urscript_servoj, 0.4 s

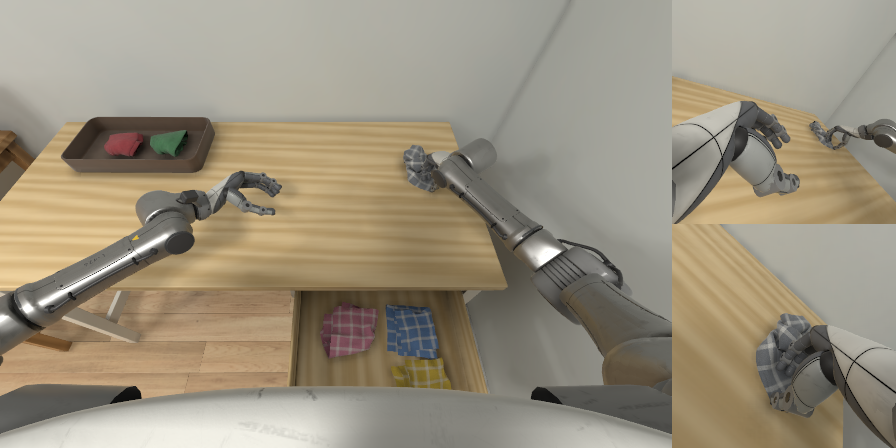R joints 33 33 -34 74 31 -52 22, 747 -299 836, 1 0 -100, 98 18 1, 33, tips 15 26 134, 25 75 136, 7 75 135, -11 76 131. L joints 14 55 -39 118 58 -19 62, 561 156 982, -3 -88 -47, -100 5 -3, 50, tips 13 -18 134, 25 -84 136, 7 -83 136, -11 -84 132. Torso joints 834. Base. Head 0 56. Camera 125 1 1520, 56 0 -83, 0 -100 0
servoj([0.5719, 0.5699, -0.5969, 1.2964, 0.5473, -0.9008, 0.3827]) # right
rq_move(174) # right
set_thumb([0.015, 0.026, 0.134]) # right
set_index([0.025, 0.075, 0.136]) # right
set_middle([0.007, 0.075, 0.135]) # right
set_ring([-0.011, 0.076, 0.131]) # right
servoj([0.2394, 0.9666, -0.6855, 2.0638, 1.0149, -0.3272, 1.0831]) # left
rq_move(133) # left
set_thumb([0.013, -0.018, 0.134]) # left
set_index([0.025, -0.084, 0.136]) # left
set_middle([0.007, -0.083, 0.136]) # left
set_ring([-0.011, -0.084, 0.132]) # left
set_torso([0.834])
set_base([0.000, 0.000, 0.0000])
set_head([0.0013, 0.9759])

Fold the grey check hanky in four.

servoj([0.5647, 0.5699, -0.5962, 1.3007, 0.5425, -0.8965, 0.3852]) # right
rq_move(201) # right
set_thumb([0.016, 0.031, 0.134]) # right
set_index([0.025, 0.068, 0.136]) # right
set_middle([0.007, 0.069, 0.135]) # right
set_ring([-0.011, 0.071, 0.131]) # right
servoj([0.2408, 0.9665, -0.6859, 2.0630, 1.0157, -0.3277, 1.0832]) # left
rq_move(132) # left
set_base([0.000, 0.000, -0.0003])
